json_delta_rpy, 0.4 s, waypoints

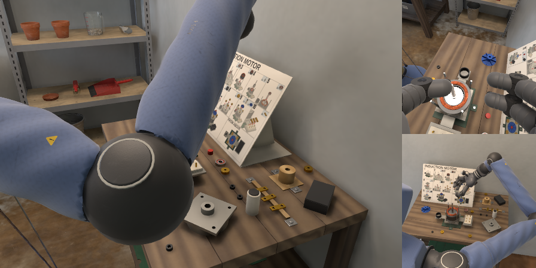R 706 -68 260, -23 69 -68, 95 32 1, 44, tips 0 -34 159, 15 33 160, -15 33 160. Base. Camera 482 -881 542, 28 84 -47, 95 -31 0

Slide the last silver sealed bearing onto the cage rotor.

{"arm": {"position": {"x": 20.5, "y": -11.5, "z": -31.8}, "rotation": {"roll": -16.8, "pitch": -5.6, "yaw": 15.7}, "grip": 0.30, "thumb": {"thumb_x": 0.0, "thumb_y": -0.3, "thumb_z": 0.5}, "index": {"index_x": 0.0, "index_y": -0.5, "index_z": 0.6}, "middle": {"middle_x": 0.0, "middle_y": 0.1, "middle_z": 0.1}}}
